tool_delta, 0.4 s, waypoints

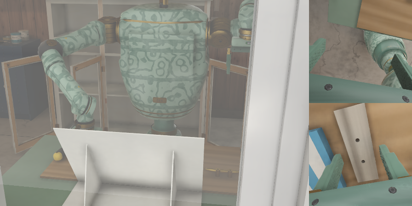R -244 644 1191, -1 100 1, -99 -1 16, 61. L 330 344 1300, 0 100 0, -99 0 16, 110. Base. Camera 681, 0 34 94, 100 0 0

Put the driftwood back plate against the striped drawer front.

R499500513500500500500 L500500500 B500500500
